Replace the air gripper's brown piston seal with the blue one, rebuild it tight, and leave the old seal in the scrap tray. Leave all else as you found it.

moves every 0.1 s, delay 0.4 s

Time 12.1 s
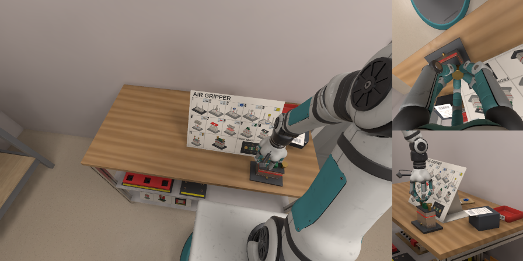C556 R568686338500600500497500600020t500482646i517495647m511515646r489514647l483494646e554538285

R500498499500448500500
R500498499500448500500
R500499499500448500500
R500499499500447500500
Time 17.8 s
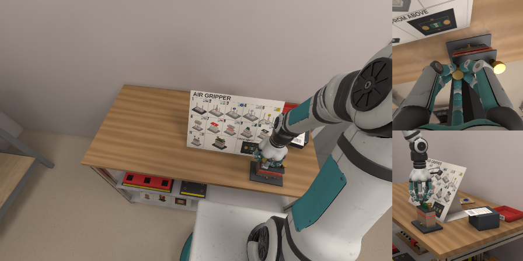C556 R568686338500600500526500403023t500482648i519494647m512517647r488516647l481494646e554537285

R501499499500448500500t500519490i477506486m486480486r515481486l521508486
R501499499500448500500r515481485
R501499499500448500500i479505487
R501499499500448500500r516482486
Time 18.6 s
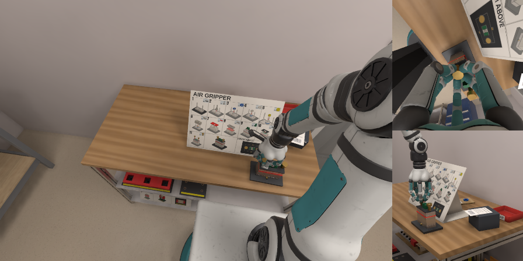C556 R568686338500600500599500514020t500483647i517496646m510515646r488514646l484494646e554537285

R501499500500448500500
R500499500500448500500
R500499500500448500500i479504487r516483486l519508487
R500499500500448500500
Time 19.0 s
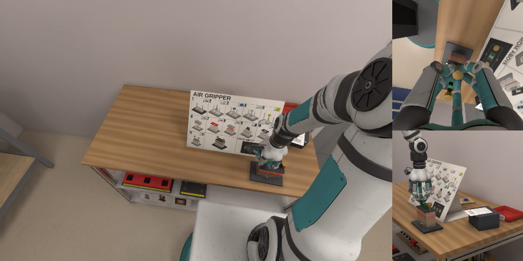C556 R568686338500600500561500580020t500483647i517496646m510515646r488514647l484494646e554537285

R500499500500447500500
R500499500500447500500
R500499500500448500500
R500499500500448500500
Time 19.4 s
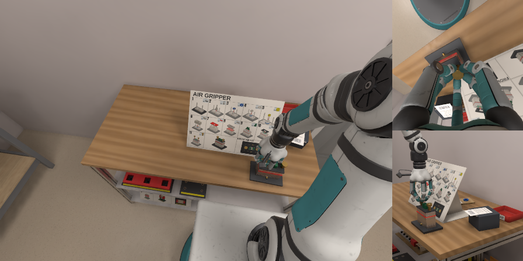C556 R568686338500600500497500600020t500483647i517495646m510515646r488514647l484494646e554537285

R500499499500448500500
R499499499501448500500i478503487m487481487r517483486l519509487
R499499499501448500500
R500499499500447500500
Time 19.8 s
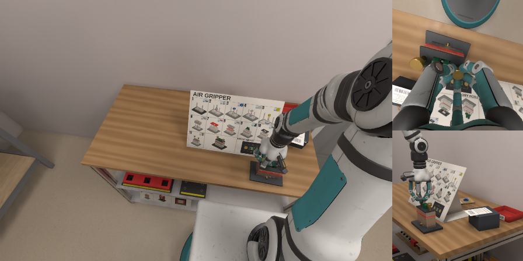C556 R568686338500600500428500570020t500483647i517495646m510515646r489514646l484494646e554537285

R499499499500447500500
R499499499500448500500
R500499498500448500500
R500499498500461500500
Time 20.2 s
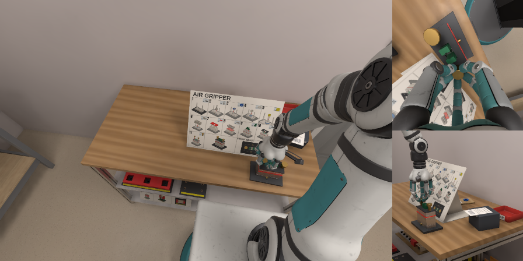C556 R568686338500600500400500500020t500483647i517495646m511515646r489515646l484495646e554537285

R500499498500482500500
Ri478505486r515483486l519507487
hold
Rt500516491i479505487m486483487r515484487l518506488
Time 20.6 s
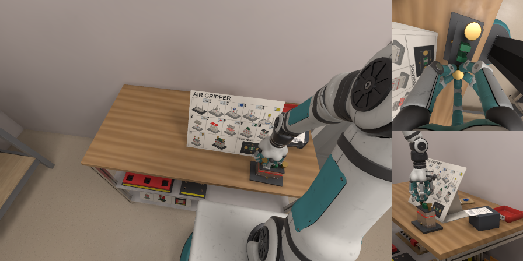C556 R568686338500600500428500431020t500483647i517494646m511515647r489515646l484495646e554537285

Rt500508496i489502495m493491495r507492495l509503495
R500499498500502501500t500499500i499500500m500499500r500500501l500501500
R500499498500503501500i501500500m500501500r500501500l499500500
R500499499500503500500m500501500r500501500
R500500499500510500500t500500499i500500499m500501499r500501499l500500499
R501500498500520500500t500499499i501500499m500501499r499501499l499500499
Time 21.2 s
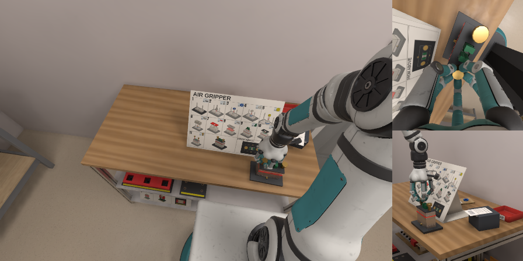C556 R568686338500600500434500425021t500482647i518494646m512515647r489515647l483495646e554537285

R501499498500532500500t500495499i504499499m502504499r497504499l495499499
R500499499500544500500t500494499i505499500m502505500l494498500
R500499499500550500500t500496500i503499501m501503501r498502501l494497501
R501499499500552500500t500499500l498499501
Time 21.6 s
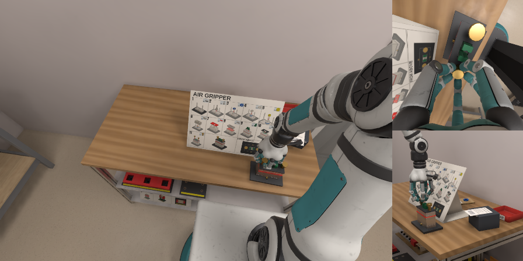C556 R568686338500600500422500437025t500480647i519493646m513516647r489517647l481494646e554537285

R501499499500552500500t500501500l501500501
R501500499500552500500m500499500
R500500499500552500500r500500499
R500499499500552500500
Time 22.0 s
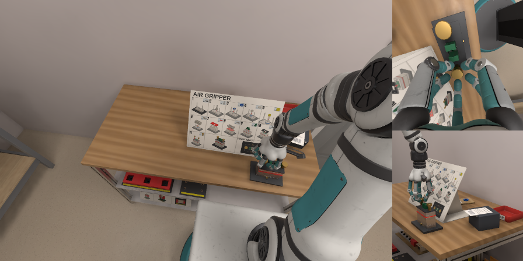C556 R568686338500600500400500492033t500475647i523492647m514520647r486520647l476492646e554537285

R501499499500552500500
R501499499500553500500
R501499500500553500500
R500499500500552500500
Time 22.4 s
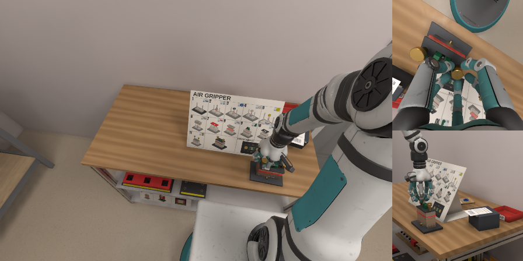C556 R568686338500600500423500564032t500476646i523492647m514519647r486519647l477493647e554537285

R500500499500552500500
R501500498500552500500
R501499499500552500500
R501499499500552500500
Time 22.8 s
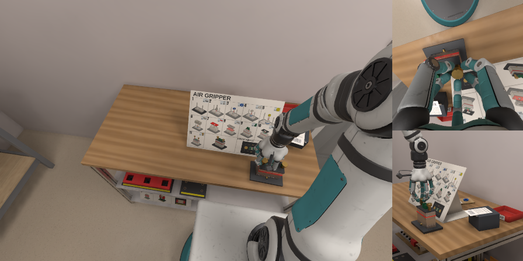C556 R568685338500600500491500600032t500476646i523492647m515519647r486519646l477493647e554537285

R500499499500552500500
R500500499500552500500
R500499499500552500500
R501499499500552500500
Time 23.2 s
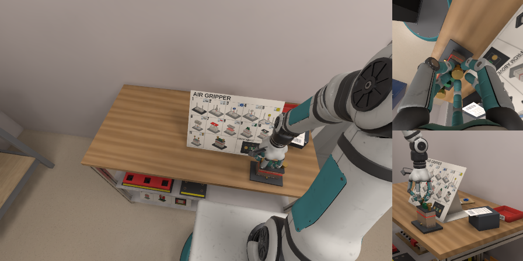C556 R568686338500600500563500578032t500476646i523492647m515519647r486519646l477493647e554537285

R501499499501552500500
R501500499501552500500
R500499499500552500500
R500499499500552500500
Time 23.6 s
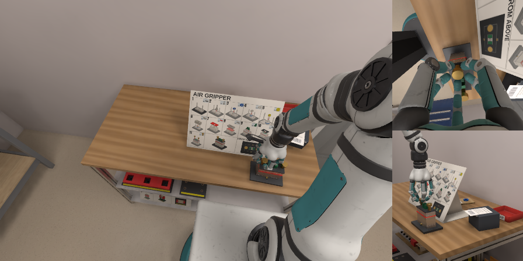C556 R568685338500600499599500512032t500476646i523492647m515519647r486519646l477493647e554537285

R501499499500552500500
R501500498500552500500
R501500499500546500500
R500499499500527500500
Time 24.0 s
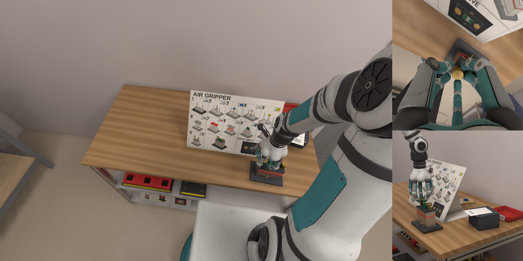C556 R568685338500600500579500439032t500476646i523492647m515519647r486519646l477493647e554537285

hold
hold
R501500499500499500500i499501500m499499500l501500500
R501500499500498500500t500504500i495502500m497496500r502497501l504501500
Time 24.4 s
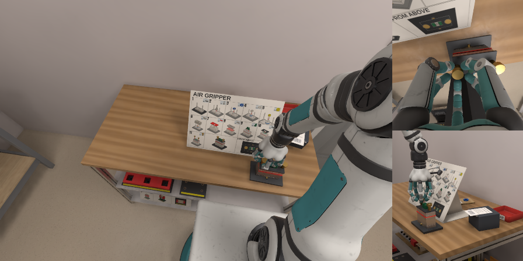C556 R568686338500600500520500402032t500476646i523492647m515519647r486519646l477493647e554537285

R501499499500497500500t500505500m496495500l505501500
R500499499500495500500t500505500i494502499m496495499r503496500l505502500
R500499499500487500500t500505500i494502499m496495499r504495499l505502500
R500499499500475500500t500501500i499500500m499499499r504495500l505502500
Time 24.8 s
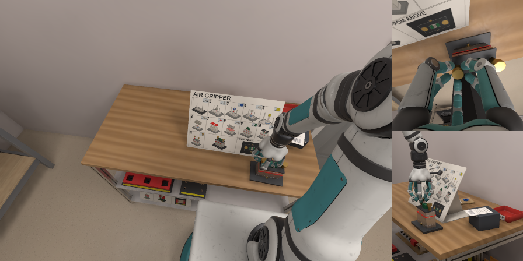C556 R568686338500600500519500402032t500476646i523493647m514519647r486519646l478493647e554537285

R500499499500462500500t500503499i495501498m497495497r503496498l505502498
R501500499500453500500t500509495i487503492m492487492r508489492l513504492
R501500499500449500500t500515491i478506486m486481486r513483486l520507486
R501499499500448500500t500516491i477507485m486479485r514482486l521508485
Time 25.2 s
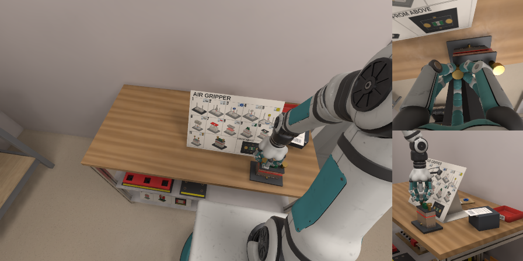C556 R568685338500600500534500406023t500481647i518495647m511516648r488516647l482494647e554537285

R501499499500448501500t500515491i477506486m486480485
R501499499500448501500
R500498499500448500500r514484487
R500498499501448500500m487480486
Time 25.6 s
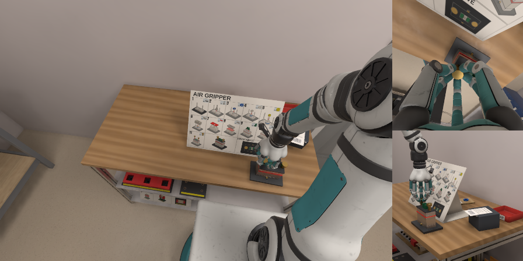C556 R568686338500600500586499449020t500482646i518495646m511515647r489514646l484494646e554537285

R500499499500448500500
R500498500500448500500
R500498500500447500500
R500499499500447501500
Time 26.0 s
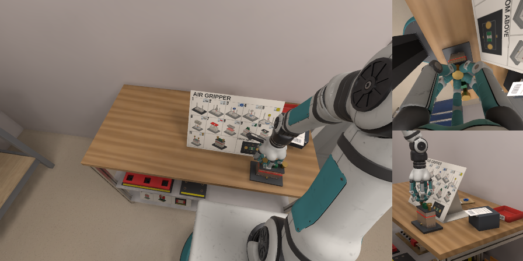C556 R568686338500600500597500524020t500483646i517496646m510515647r489514646l484494646e554537285

R500499499500448500500t500514492i478504487r515484487l520509487
R500498499500448500500
R500498499500448500500
R500499499500448500500
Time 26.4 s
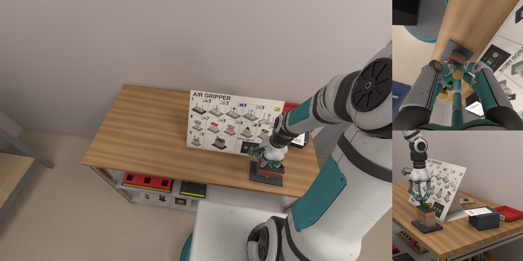C556 R568686338500600500544500590020t500483646i517495646m510515647r489514646l484494646e554537285

R500499499500448500500
R500499499500448500500
R500499499500448500500
R500498499500448500500i477505486r516485487l520509486
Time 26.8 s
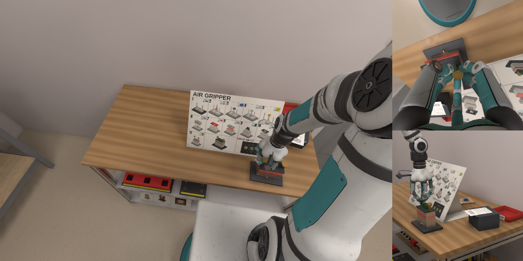C556 R568686338500600500469500595020t500482646i517495646m511514647r489514646l484494646e554537284

R500498499500448500500
R500499499500447500500
R500499499500447500500
R500498499500448500500
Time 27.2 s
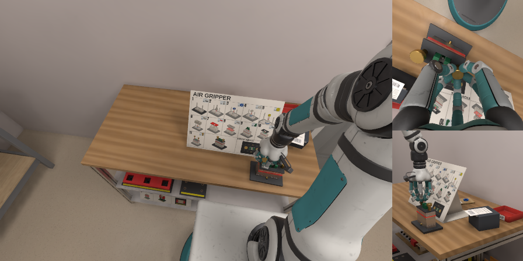C556 R568686338500600500416500554020t500482646i517495646m511514647r489514646l484494646e554537285

R500499498500448500500
R500499498501448500500
R500498498501461500500
R500499499500482500500
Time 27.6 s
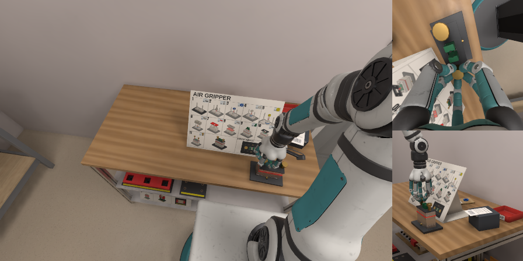C556 R568686338500600500402500480020t500482646i517495646m511514647r490514646l484495646e554537285

hold
Rt500512493i480504488m488483488r513487489l517507489
Rt500509495i484503491m491487491r511490492l513505492
Rt500504498i492501497m495493497r505495497l506503497
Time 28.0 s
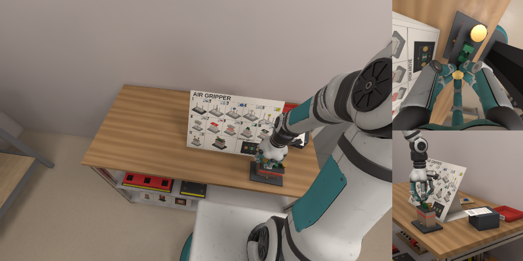C556 R568686338500600500434500425020t500482646i517495646m511514647r490514646l484495646e554537285

R501499498501502500500t500501500i499500500m499500500r500500501l500501500
R501499498501503500500t500500499i500501500m500501500r500501500l499500500
R501499499500503500500t500500499i500500499r500500499
R500500499500509500500t500500499i501500499m500500499r500501499l500500499
R500500499500519500500t500499500i501500499m501501499r500501499l499500499
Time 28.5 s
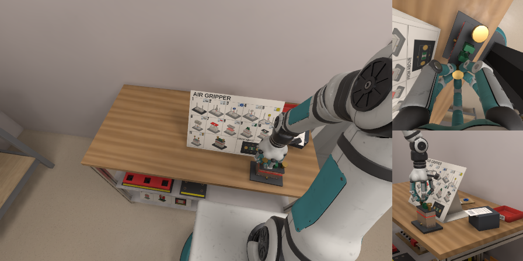C556 R568685338500600500433500425021t500481646i518494647m512515647r489515646l483494646e554537285

R501499499500532500500t500496500i504499499m502503499r498503499l497499499
R501499499500544500500i503499500r498502500
R500499499500550500500t500498500m501502500
R500499499500552500500m501502500l498499500
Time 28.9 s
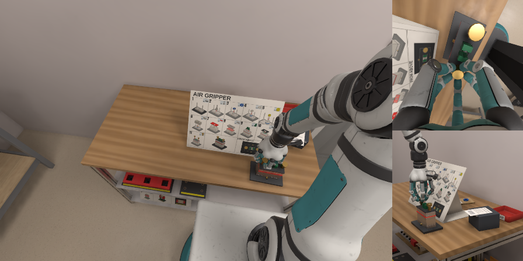C556 R568685338500600500422500437025t500480646i520494646m513516647r489516646l481494646e554537284

R501499499500552500500m500501500r499501500l498499500
R501499499500552500500l499499501
R501499499500552500500t500499500r499501500
R500500499500553500500
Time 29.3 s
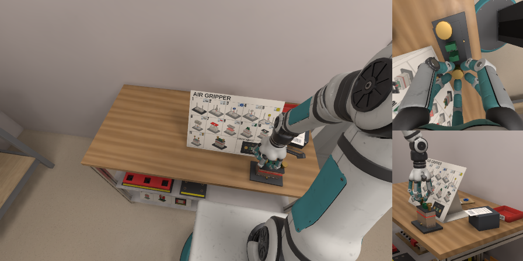C556 R568685338500600500400500492030t500477646i522493646m514518646r487518646l479493646e554537285

R500500499500553500500
R500499499500552500500
R501499499501552500500
R501499499501552500500
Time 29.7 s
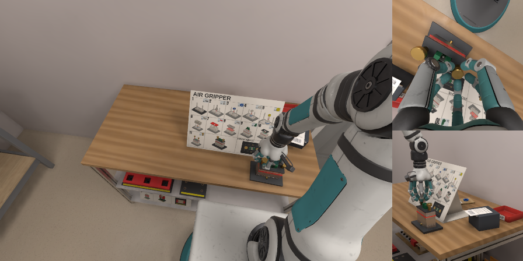C556 R568685338500600500423500564032t500476646i522493646m514519646r486519646l477492646e554537284

R501499499500552500500
R500499499500552500500
R500500499500552500500
R501500498500552500500
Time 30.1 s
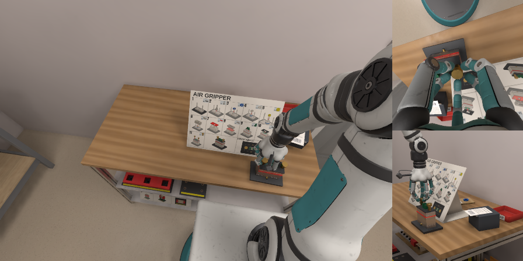C556 R568685338500600500491500600032t500476646i522493646m514519646r486519646l478492647e554537284

R501499499500552500500
R501499499500552500500
R500499499501552500500
R500500499501552500500
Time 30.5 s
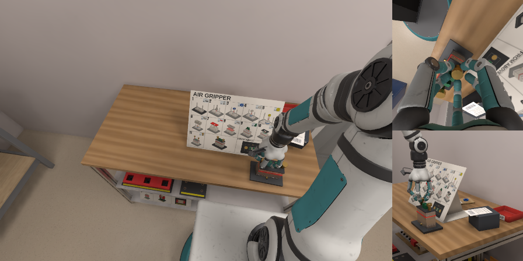C556 R568685338500600500563500578032t500476646i522493646m514519646r486519646l478492647e554537284

R501499499500552500500
R501499499500552500500
R501499499500552500500
R500500499500552500500
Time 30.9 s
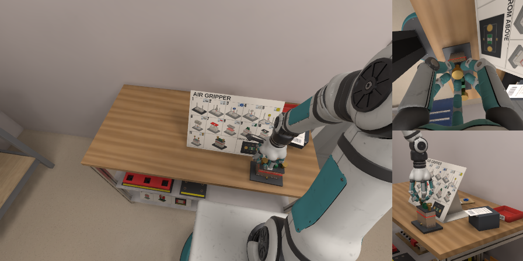C556 R568685338500600500599500512032t500476646i522493646m514519646r486519646l478492647e554537284

R500500499500553500500
R500499499501553500500
R501499499501546500500
R501499498500526500500
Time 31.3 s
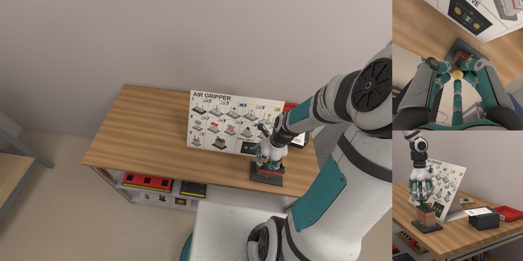C556 R568685338500600500579500439032t500476646i522493646m514519646r486519646l478492647e554537285

hold
R500499499500501500500
hold
hold
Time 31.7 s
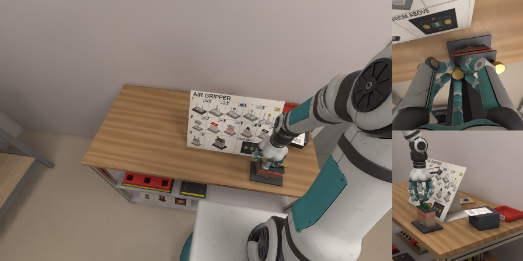C556 R568685338500600500520500402032t500476646i522493646m514519646r486519646l478492647e554537284

R501500499500498500500t500501500i498501500m499499500r501499500l502501500
R501500499500497500500t500504500i496501500m497497500r502497500l505502500
R501499499500497500500
R500499499500496500500t500504500i495501500m497497500r502497500l505502500
R500499499500487500500t500504500i496501500m497496500r503497500l505502500
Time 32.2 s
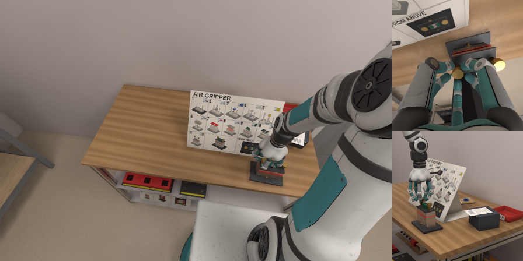C556 R568685338500600500519500402032t500476646i522493646m514519646r486519646l478492647e554537284

R501499499500476500500t500504500i499500500m501500500r502497500l501500499
R501500499500463500500t500499500i498500499m500499499r501500500l502501499
R501500499500453500500t500505497i490503495m495492495r505493495l510504494
R501500499500449501500t500511493i482505490m489485490r511487490l519507489
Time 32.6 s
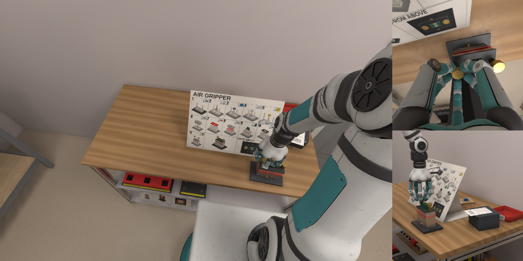C556 R568685338500600500523500403025t500480646i519494647m512517646r488517646l482494647e554537284

R501499499500448501500t500516491i477507486m486481487r514482486l524509485
R500499499501447500500t500514492
R500499499501447500500i478506486
R501498499500448500500l522508486
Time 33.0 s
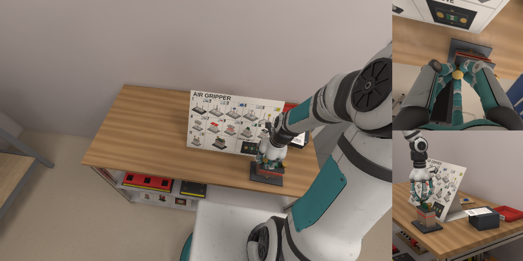C556 R568685338500600500568499427023t500481646i518495647m512516646r488515647l483494647e554537285

R501499499500448500500i478505486r514484487
R500499499500448500500
R500498499500448500500
R500499500500448500500
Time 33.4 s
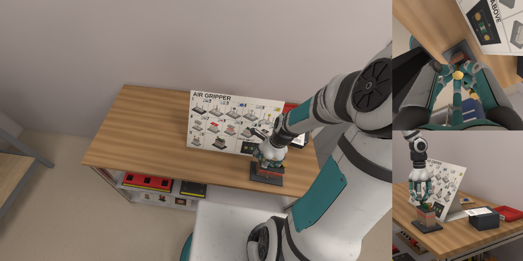C556 R568685338500600500600500496020t500483645i517496646m510515646r489514646l484494646e554537284

R500499500500448500500
R500498499500447500500
R500499499500447500500
R500499499500448500500
